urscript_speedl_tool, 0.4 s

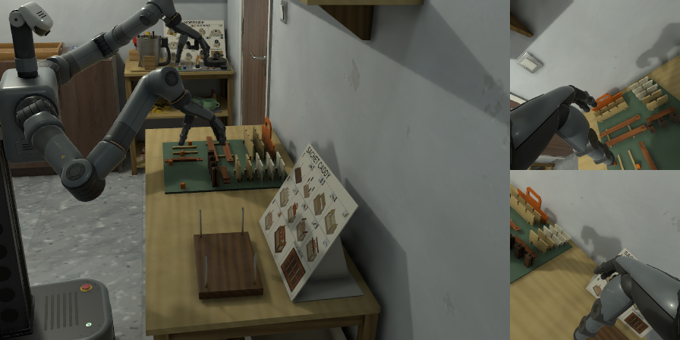R -149 606 1591, 0 100 0, 95 0 30, 96, tips 17 -13 122, 29 106 124, 6 107 125, -18 107 121. L -223 468 2071, 0 100 0, -95 0 -30, 86, tips 17 5 124, 28 -97 125, 6 -98 125, -13 -40 67. Base. Camera 879, 1 40 92, 100 -2 0

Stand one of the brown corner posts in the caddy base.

speedl(in_tool([0.000, 0.000, 0.000, 0.00, 0.00, 0.00]), a=5) # right
rq_move(0) # right
set_thumb([0.000, 0.000, 0.000]) # right
set_index([0.000, 0.000, 0.000]) # right
set_middle([0.000, 0.000, 0.000]) # right
set_ring([0.000, 0.000, 0.000]) # right
speedl(in_tool([0.185, -0.027, 0.162, 0.01, 0.00, 0.09]), a=5) # left
rq_move(118) # left
set_thumb([0.000, -0.038, 0.000]) # left
set_index([-0.004, 0.037, 0.000]) # left
set_middle([0.000, 0.037, 0.000]) # left
set_ring([0.000, 0.000, 0.000]) # left
set_base([0.000, 0.000, 0.000])
